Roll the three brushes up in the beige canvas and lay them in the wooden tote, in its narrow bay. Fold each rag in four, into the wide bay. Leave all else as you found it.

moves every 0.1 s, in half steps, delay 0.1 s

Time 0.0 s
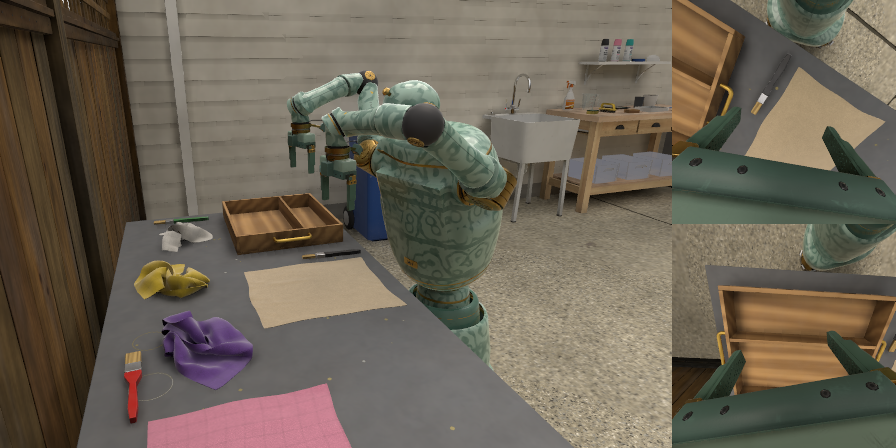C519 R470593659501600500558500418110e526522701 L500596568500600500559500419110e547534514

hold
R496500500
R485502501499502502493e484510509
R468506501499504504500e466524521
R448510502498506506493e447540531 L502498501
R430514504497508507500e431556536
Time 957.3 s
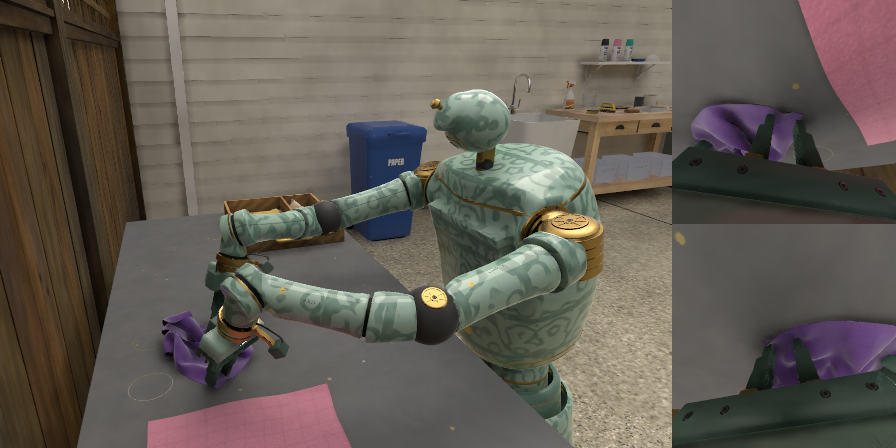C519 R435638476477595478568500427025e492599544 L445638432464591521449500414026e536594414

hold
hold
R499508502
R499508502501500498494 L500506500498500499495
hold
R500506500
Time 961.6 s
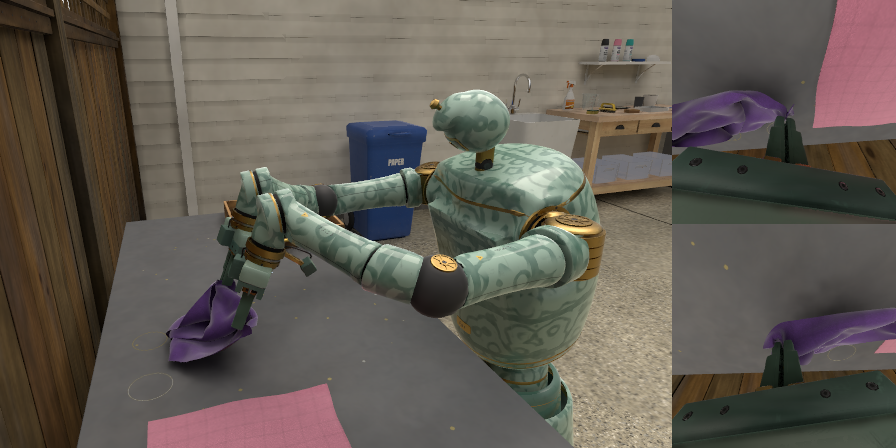C519 R441610480464593488549507413002e489587548 L457610435464593488510491401002e538577408

R516440508499504504500 L534440511511472506500
R518440509 L534440511511472506500
R519442512499500502500 L537442514511474506500
R519448512499498502500 L540448519509476504500
R519452512501494503500 L543452523509478504500
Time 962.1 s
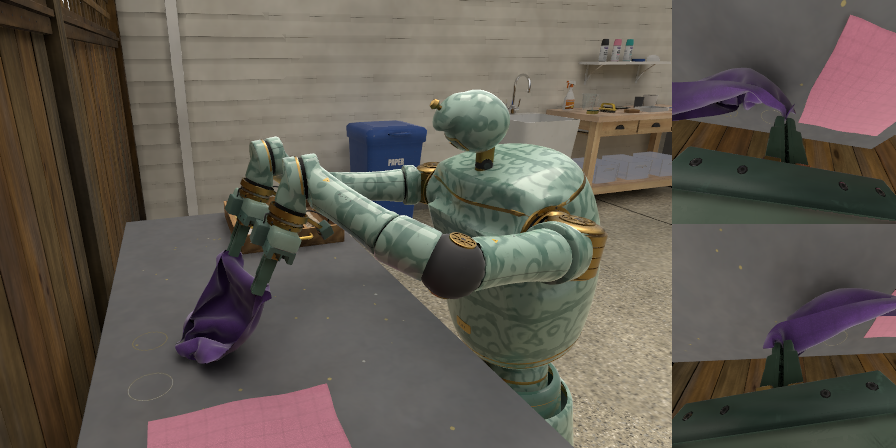C519 R445596482462591487547508412002e488579550 L465596438461591487532500405002e541569404

R520454514503490503500 L544454525509478504500
R522454515505488504500 L545456528509480505500
R522456515505488504500 L546456530509482505500
R522456515505488504500 L546456530507482503500
R522456515505488504500 L546456530507480503500
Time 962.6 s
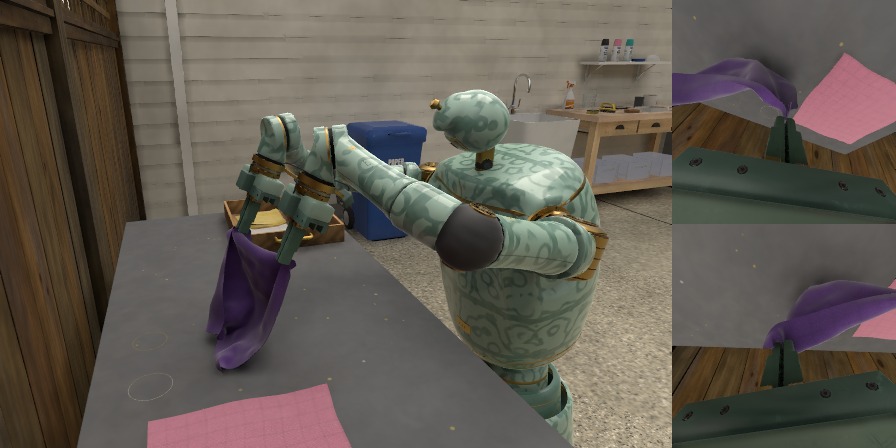C519 R450584486460590486555512417002e488572554 L477585445459590486548509413002e546558403

R522456515505488504500 L548456531509480504500
R522456515505488504500 L548456531509480505500
R522460515505488504500 L546460530509482505500
R524462516505488504500 L547464533509482504500
R527470514507486503500 L549470534507482503500
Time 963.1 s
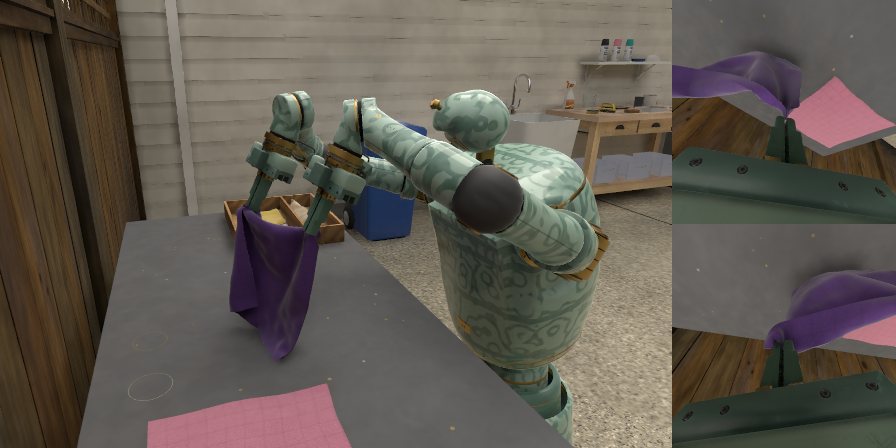C519 R456574490458589486563518425002e489563558 L488574454457589486562518424002e551544404

R529476515507484503500 L552476537507482503500
R532484516507482503500e506476524 L553484541509482504500
R534488517507482503500 L554490544510482502500
R534490517508484501500 L555492542508482501500
R532490516508484501500 L555492542508482501500
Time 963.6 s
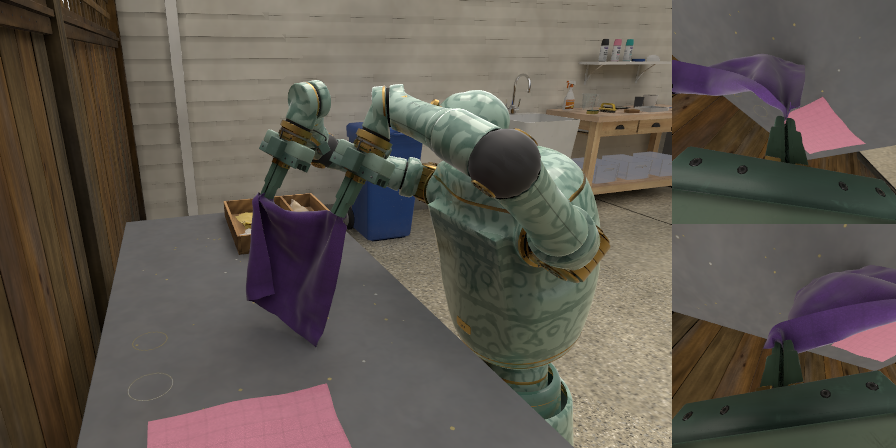C519 R463569494457589485573525436002e490557564 L501569464457589486573525437002e557533408

R534490517509482504500e512474526 L554492544510482502500e517468522
R534492517509482504500 L552492543509484504500
R531492514508484501500 L548494537507486503500
R525494512506486500500 L541494533506486500500
R518496509504490501500 L529496524504490500500e524470522
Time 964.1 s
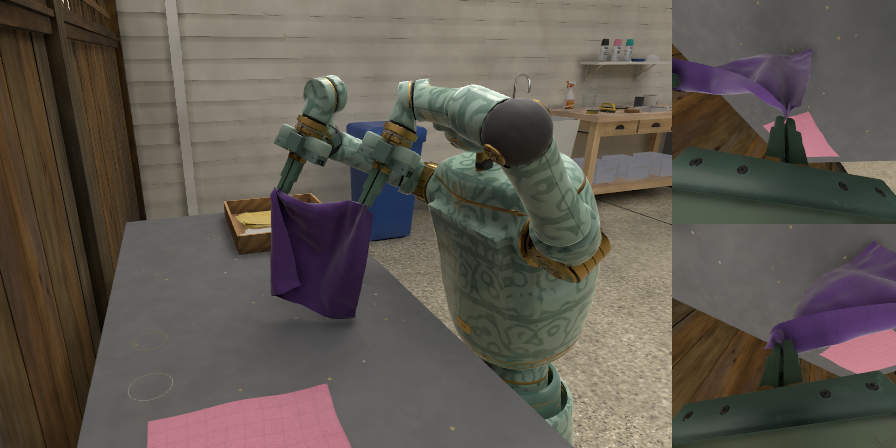C519 R472567498457589486581531450002e492552570 L515567475457589486581531450002e562524415

R512496507502494501500 L520496516504494501500e524476516
L511496506502498501500e515486506
hold
hold
hold
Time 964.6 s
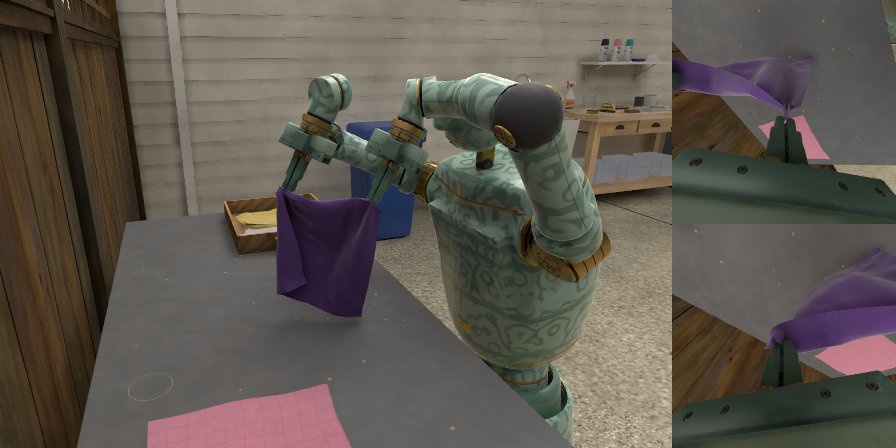C519 R474567500457589485583532454002e493551572 L518567478457589486583532454002e566519418

hold
hold
hold
hold
hold
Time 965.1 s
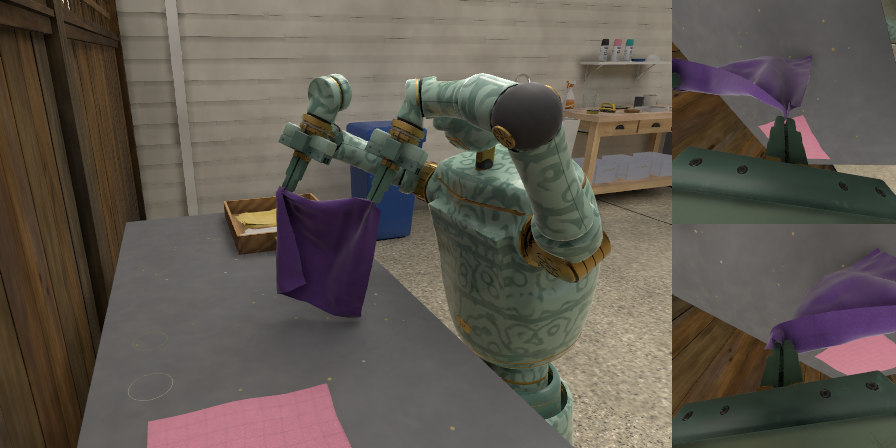C519 R473567500457589485583532454002e493552572 L518567478457589486583532454002e566519418

hold
hold
hold
hold
hold
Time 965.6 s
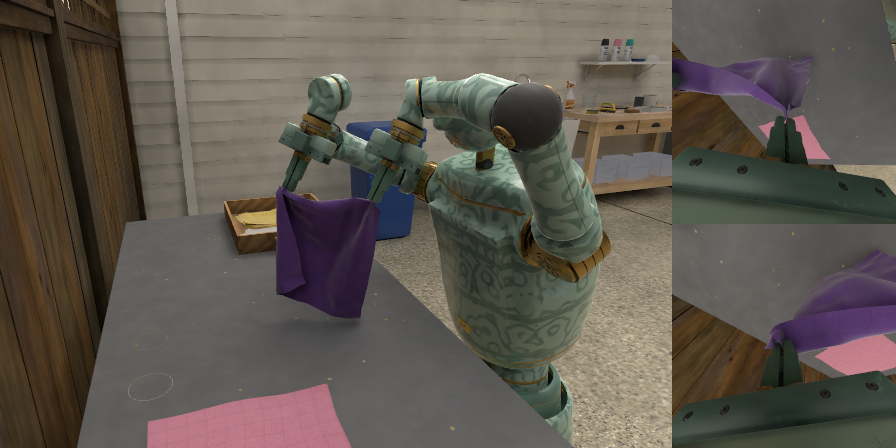C519 R473567500457589485583532454002e493552572 L518567478457589486583532454002e566519418

hold
hold
hold
hold
hold
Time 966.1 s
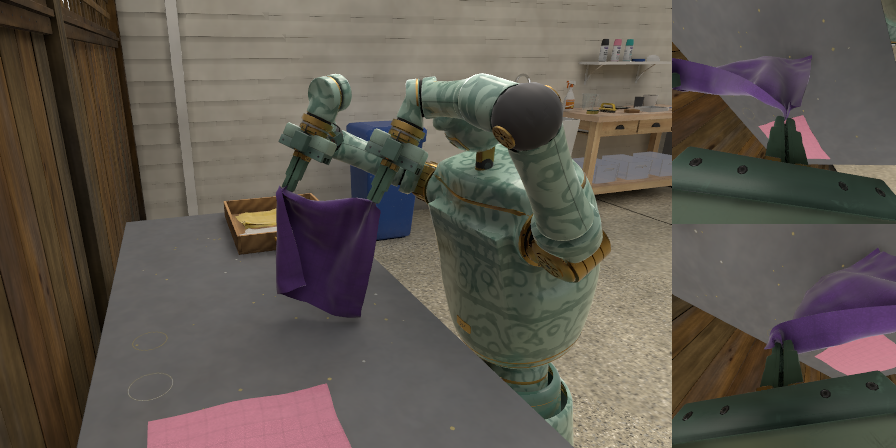C519 R473567500457589485583532454002e493552572 L518567478457589486583532454002e566519418

hold
hold
hold
hold
hold
hold
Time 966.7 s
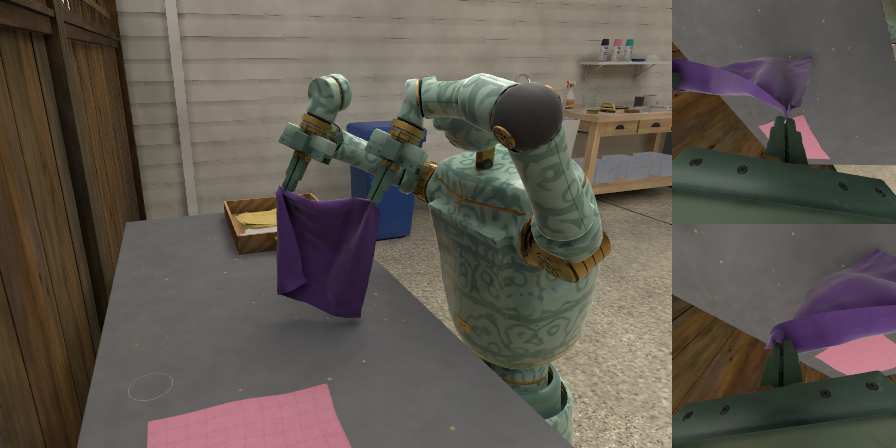C519 R473567500457589485583532454002e493552572 L518567478457589486583532454002e566519418

hold
hold
hold
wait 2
R502498501500504500500
R502496501499508497500 L502498501
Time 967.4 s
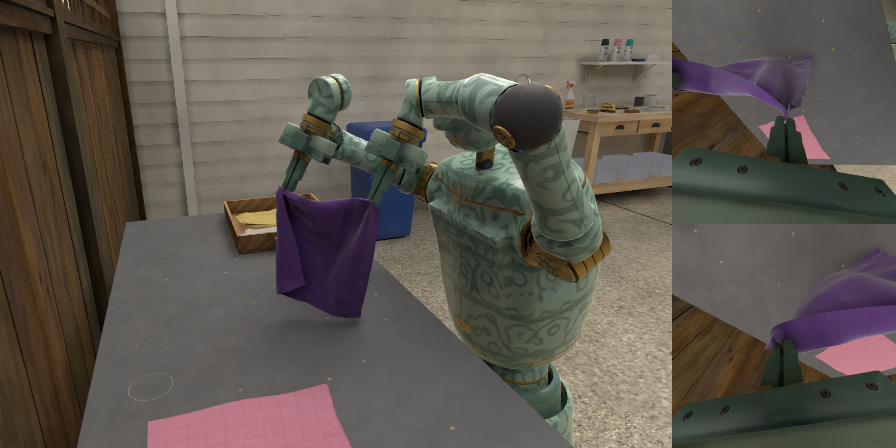C519 R473567500457589485583532453002e493551572 L518567478457589486583532454002e566519418

R501494498498514495500 L501494498
R499494497495522492500 L501492498500502500500
R499492497493528491500 L501492496498502499500
R499490497493532489500 L501492496498502499500
R499490497492534488500 L499492497498502499500
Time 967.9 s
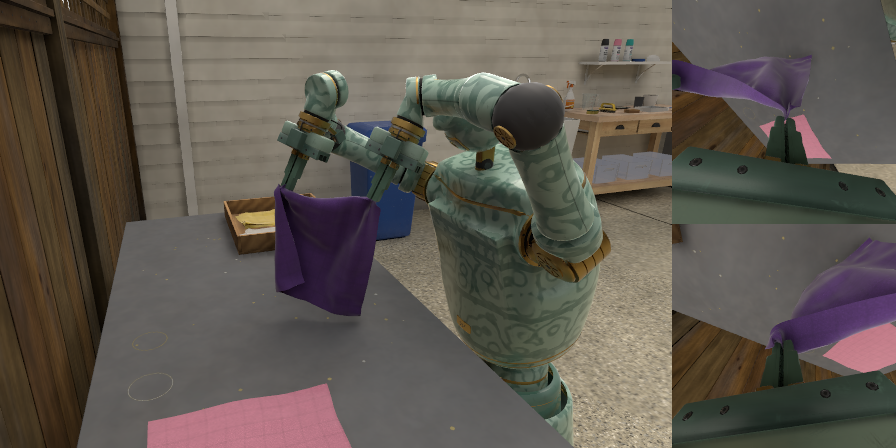C519 R473565499461591489574525438002e495546570 L518566477457589485582531453002e567518418

R499490497492534488500 L500490496
R500490496492534488500 L500490496497502501500
R500490496492534488500 L500490496497504501500
R499490497492534488500 L501492496
R499490497492532488500e509484488 L501492498500502500500
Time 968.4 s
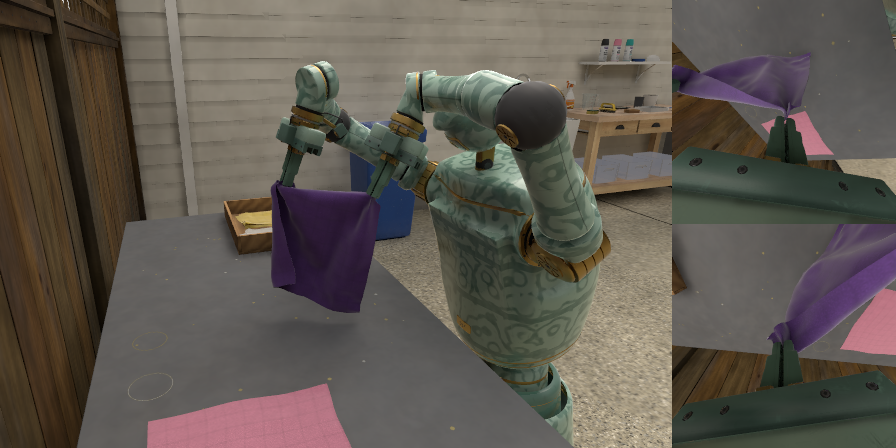C519 R473563498468594494555513418002e498540568 L517564476457589485581531450002e567518418

R500490496492534488500e508486486 L499490497498502499500
R500490496492534488500 L500490496498502499500
R500490496492534488500 L501492496498502499500
R500490496492532488500 L501492496
R499492497493530489500 L499492497500502500500
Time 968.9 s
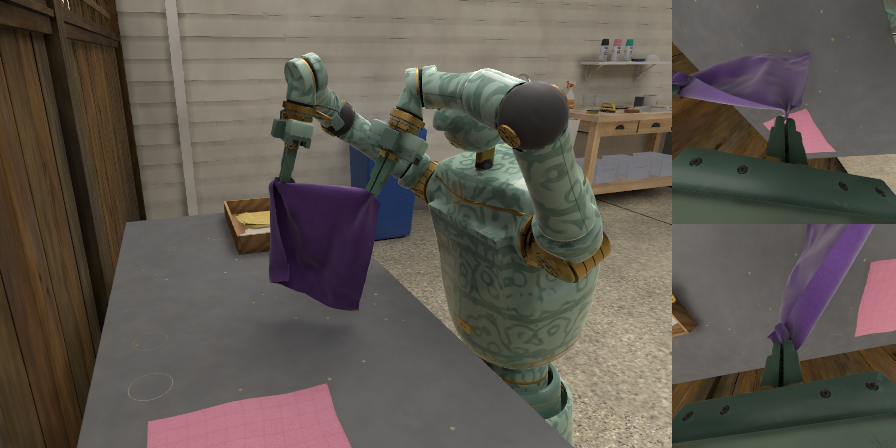C519 R472561497477597495529502404002e500536564 L517562475457589485580530448002e568518417

R499492497495526492500 L499492497498502499500
R501494498496518494500 L501494498
R503496499497512497500 L503496499499502502500
R502498501499506497500
R500498500 L502498501500500500500
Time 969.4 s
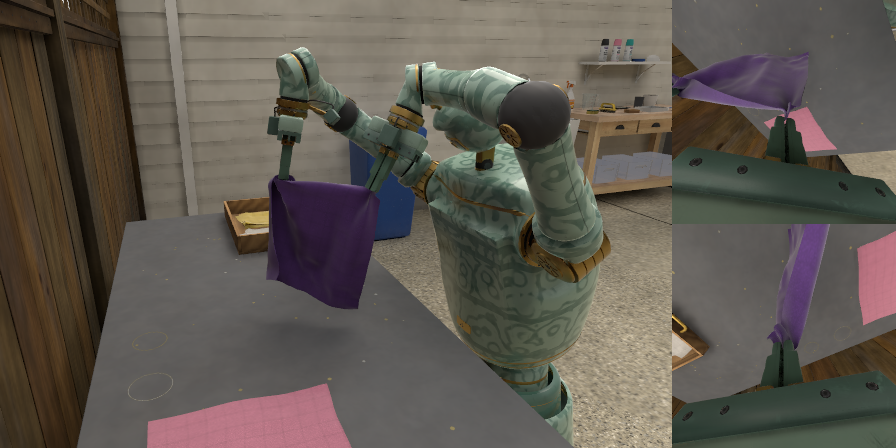C519 R472560496483598495509496400002e502533563 L517560475457589485580529447002e568518417

hold
hold
hold
hold
hold
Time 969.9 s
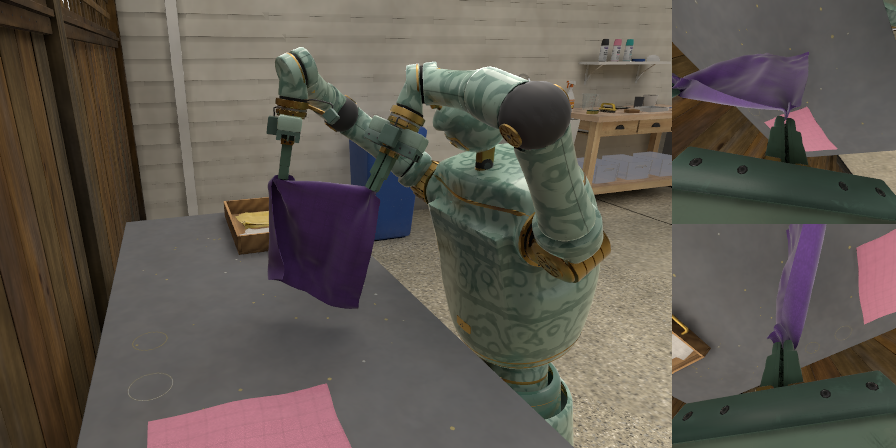C519 R472560496484599495508496400002e502533562 L517560475457589485580529447002e568518417

hold
hold
hold
hold
R502504501 L502500501
R504510501500502500500 L501502503500502500500
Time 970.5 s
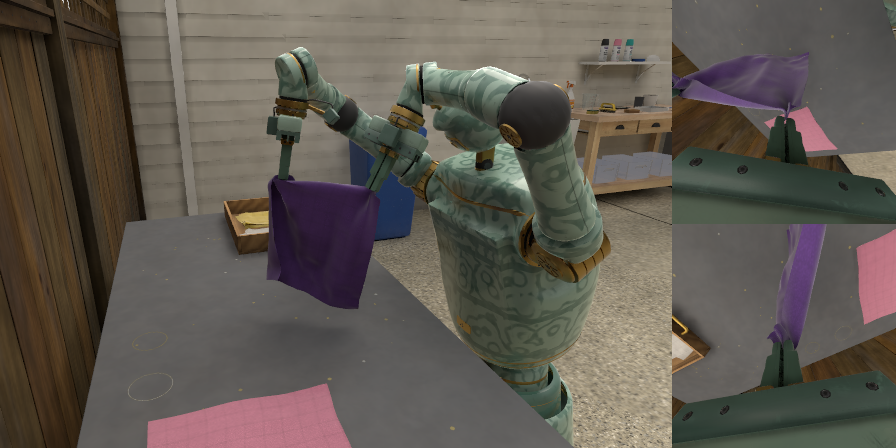C519 R472560496484599495508496400002e502533562 L517560475457589485580529447002e568518417

R505518504498504499500 L502504505
R506526507498504499500 L503506508498502499500
R507534509498504499500 L505508510498502499500
R509540510500506500500 L507510511498504499500
R509544510500506500500 L506510513
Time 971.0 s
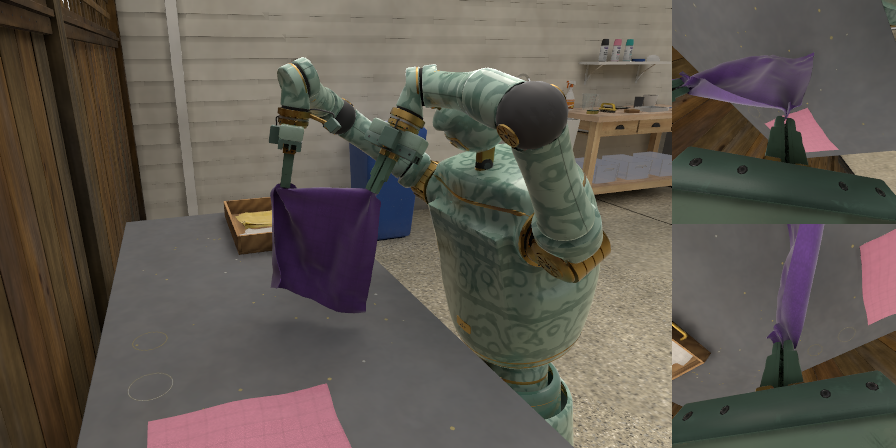C519 R473565498484599494505495400002e501536566 L517561476457589485579529445002e568518418

R509542510498506499500 L504510512498504499500
R507538509498506499500e488526521 L505508510
R507532509498506499500 L503508508
R507522505 L502506505500502500500
R503514503 L503502503
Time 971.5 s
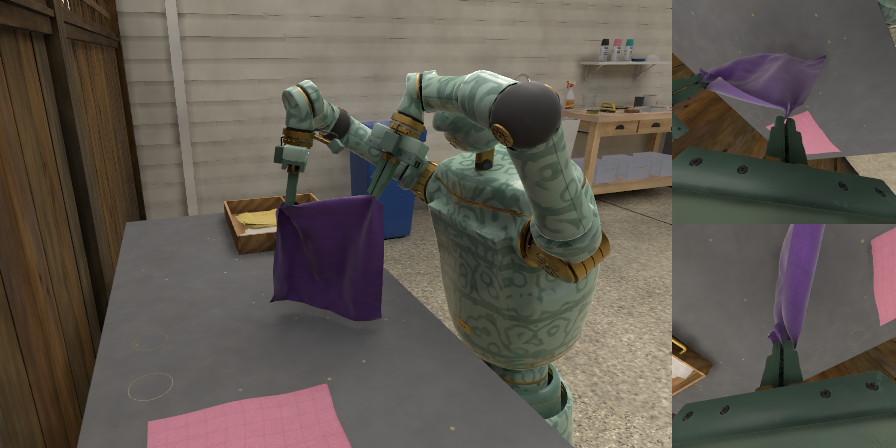C519 R475576500484599494500494400002e498542571 L518564479457589485577528443002e566519419

L503500503
R502502501
hold
R502498501
hold
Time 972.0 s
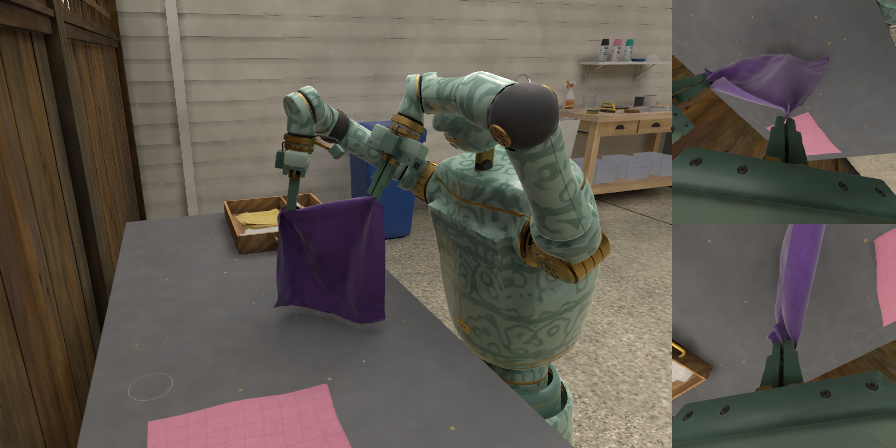C519 R475578500484599494499494400002e497543572 L518565479457589485577528442002e566519420

hold
hold
hold
hold
hold
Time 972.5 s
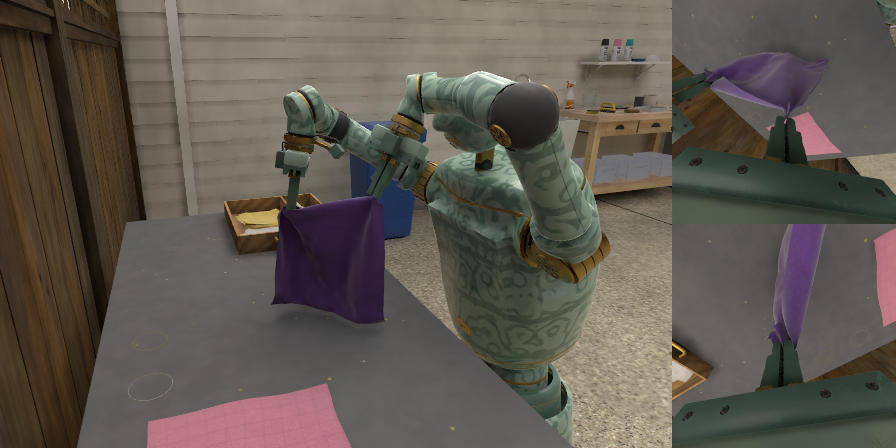C519 R475578500484599494499494400002e497543572 L518565479457589485577528442002e566519420

hold
hold
hold
hold
hold
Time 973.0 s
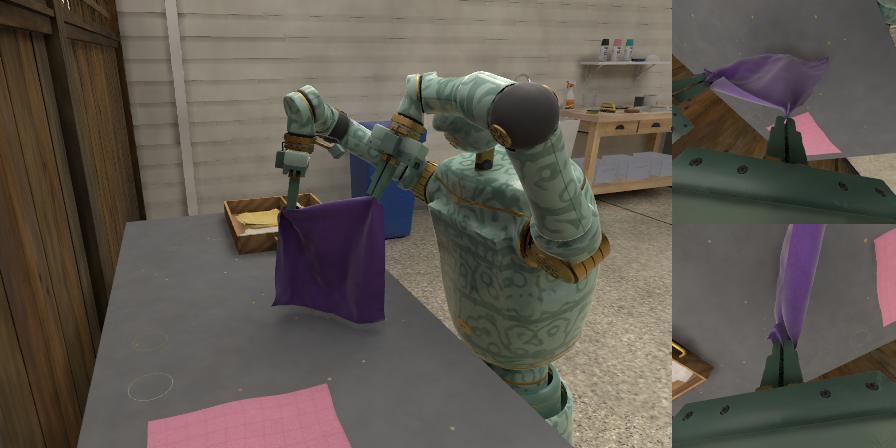C519 R475578500484599494499494400002e497542572 L518565479457589485577528442002e566519420

hold
hold
hold
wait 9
R499500497 L501500496
R497504492 L498504493499500497500
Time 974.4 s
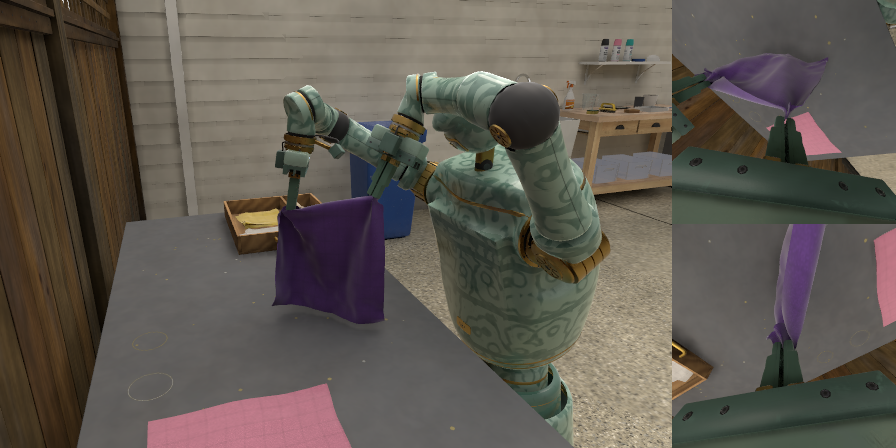C519 R475578500484599494499494400002e497542572 L518565479457589485577528442002e566519420

R493508485499502502500 L493508485500500496500
R490512477 L489512479501500496500
R487516472 L489514472501500496500
R486518469 L489518468502500494500
R484518468 L487520467503500493500
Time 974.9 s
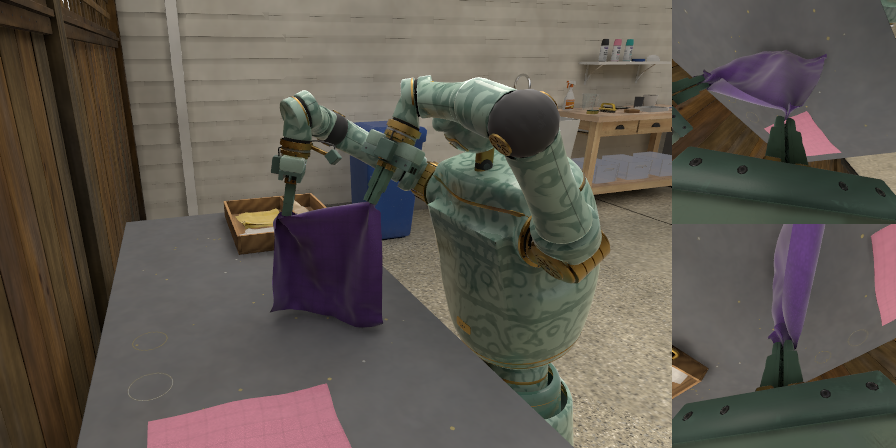C519 R472581495484598494499494400002e496545566 L516568474460591486578525442002e564522414

R484520468501498503500 L485520466502500494500
R484522468501496503500 L484522468500500494500
R485526466 L484524468500500494500e485530471
R485526466499496502500 L484526468502500494500
R484528468499494502500 L485526466501500496500
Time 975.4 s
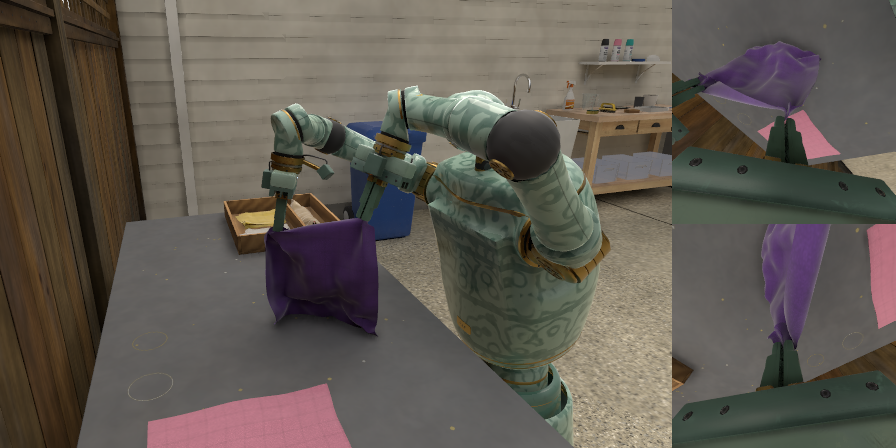C519 R469587487483598495501495400002e494548559 L512573466465593487579522443002e562528408

R484528468500494500500 L487528467501500496500
R484528468500494500500 L486526469502500494500
R484528468501494503500 L486528469502500494500
R486526469501494503500 L484528468502500494500
R487528467501492503500 L486528469502500494500
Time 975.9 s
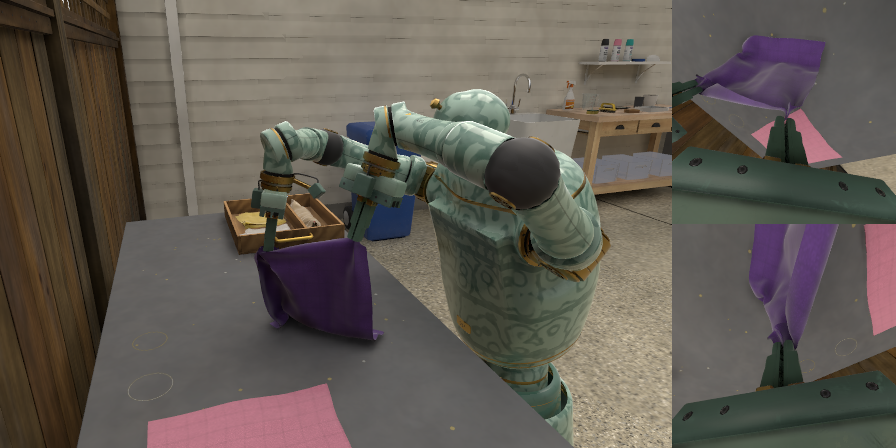C519 R464595478483598494507496400002e493555548 L507582457470595490580519443002e560537400

R486528469501490503500 L486528469502498494500
R486530469501490503500 L486528469500498494500
R486530469501490503500 L486530469502498494500
R485530471500488504500 L486530469502498494500
R485530471500488504500 L486530469502496494500
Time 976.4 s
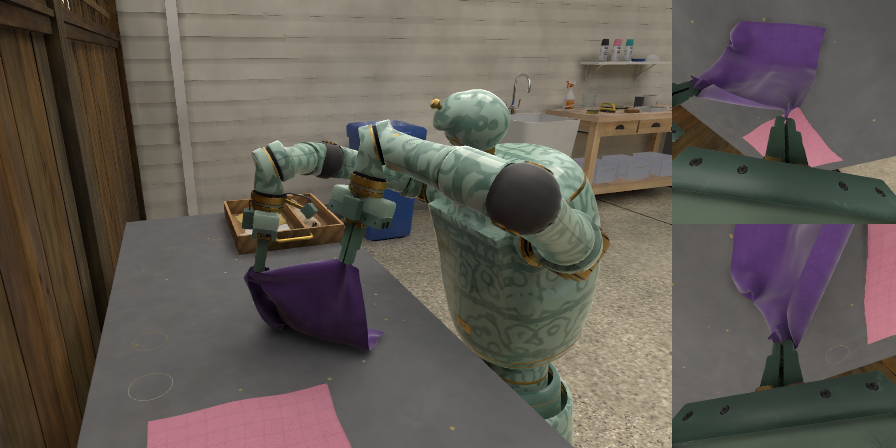C519 R460603469482598494515497401002e493561539 L503590448475596491582516445002e560544395

R485528471500488504500 L487528472502496494500
R488530470501488503500 L485528471502498494500
R488530470501488503500 L486528469502498494500
R486530469500488504500 L485530471502498494500
R486526474500490504500 L488526474501498496500
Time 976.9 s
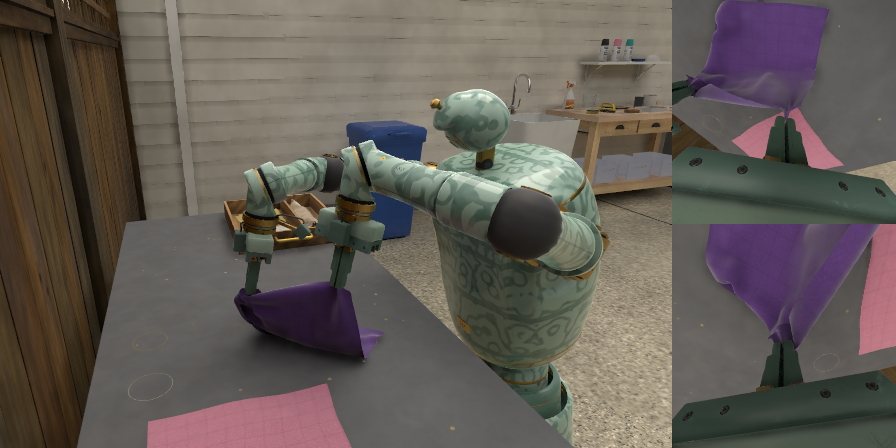C519 R457611462481598494525498403002e495566532 L500597441480598493584513447002e560550392

R490522477501490503500 L490522477501498496500
R493514485501492503500 L493514485
R495508490 L497510490501500498500
hold
R500500500
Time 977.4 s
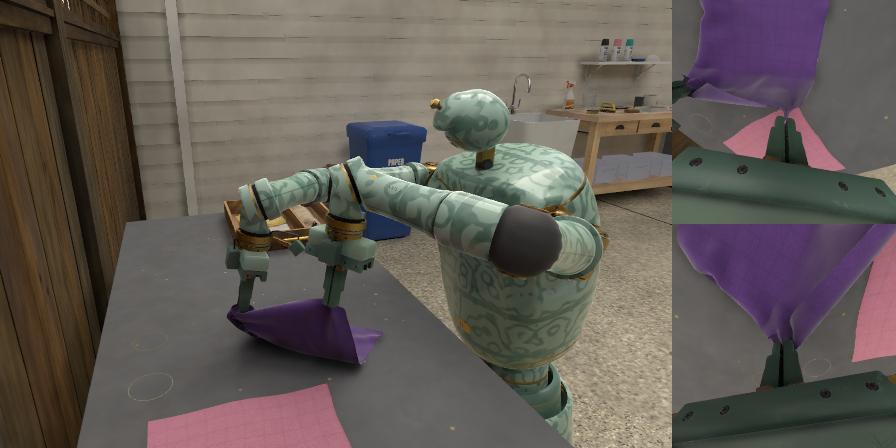C519 R454616456480598493532500405002e498570525 L497603436483598494585511448002e559554390

hold
hold
R501500503500498500500 L503502503
R503502503502496501500 L503504508
R506508507503494499500 L508510514e493510502
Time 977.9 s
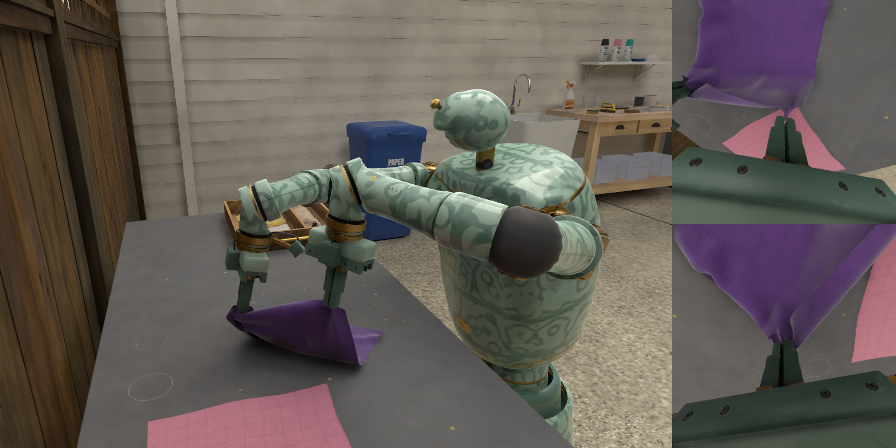C519 R454616456480598493533500406002e498570525 L497603436484598494585511448002e559554390

R507512509503490497500 L510516519
R508514512503488497500 L515522523
R510516512503488497500 L516524525
R511518515503486497500 L518524526
R510518514503486499500 L517526528503500499500
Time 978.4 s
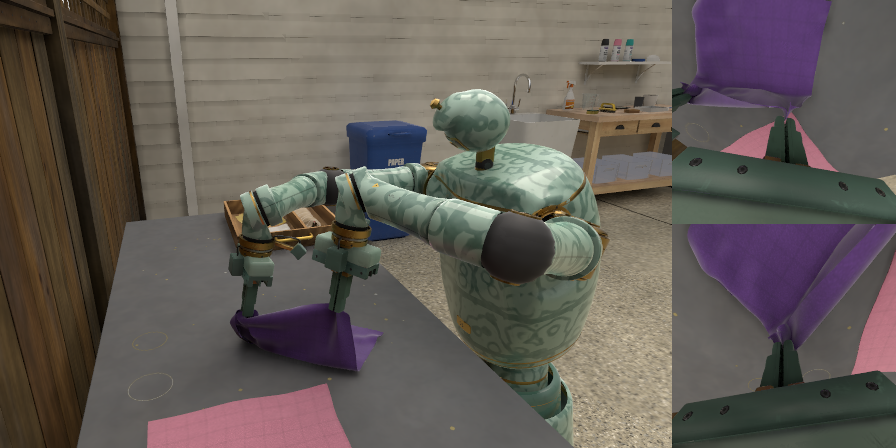C519 R456620459482598494542502409002e496572528 L500608441483598494585511448002e558556391

R508514514503488499500 L515524527
R508514514503490499500 L514522525
R510512512503492499500 L514520525
R510510514503492499500 L514520525
R508508514502492501500 L514520525
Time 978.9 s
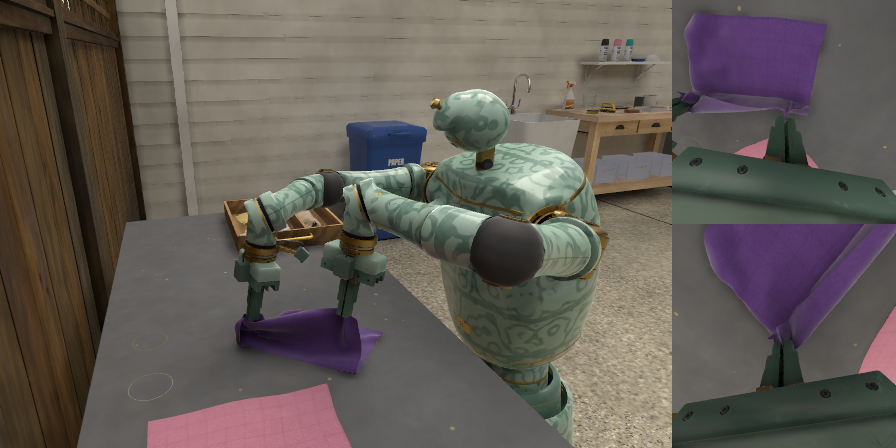C519 R458624463484599495551504414002e493575533 L504615449484599495585511448002e554558393

R508510514500494500500 L512522524
R508510514500494500500 L512522524
R508510514502492501500 L512520524
R508510514502492501500 L512518524
R508510512502494501500 L514520525
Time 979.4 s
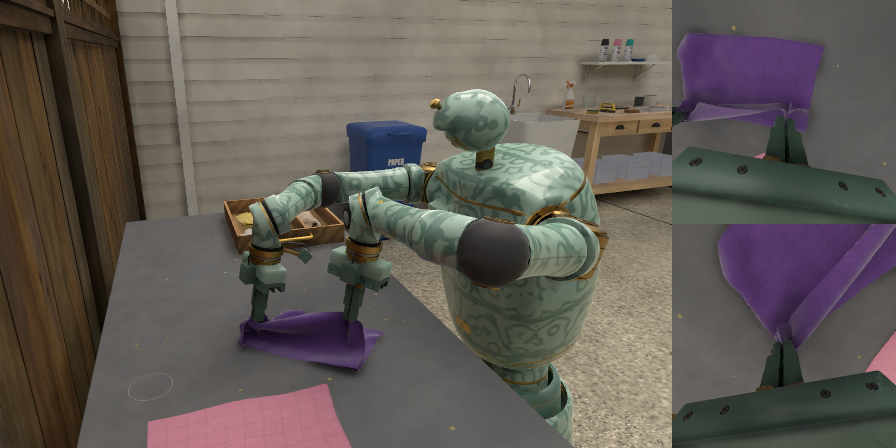C519 R459627466483598494556505418002e491577538 L506620454484599494585511448002e552560395

R508508514503494499500 L513520522
R508508514501494498500 L513520522
R508508514501494498500 L511518521
R508508514501494498500 L511516521501500498500
R508506514503494499500 L511516521
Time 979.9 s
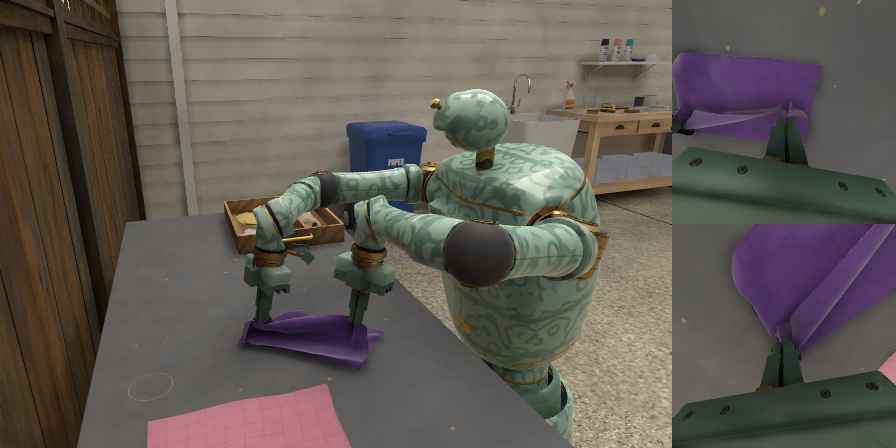C519 R461630470485599494561505421002e490578542 L509626460484599494585511448002e548561398

R508506514503494499500 L510516519501500498500
R507508515503494499500 L510516519501500498500
R508508514501494498500 L510514519501500496500
R506506513501494498500 L510514519
R505504510501496498500 L509512516
